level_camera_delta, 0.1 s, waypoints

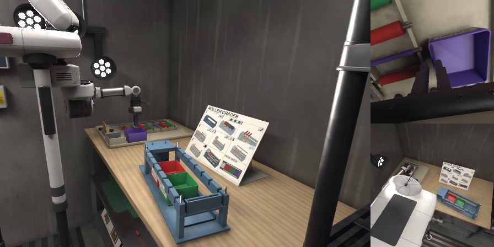R -307 426 1495, 0 100 0, 43 0 -90, 14. Base. Camera 516, 1 27 96, 100 -4 0

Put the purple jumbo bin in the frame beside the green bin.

R502527499500501499500 B500500500
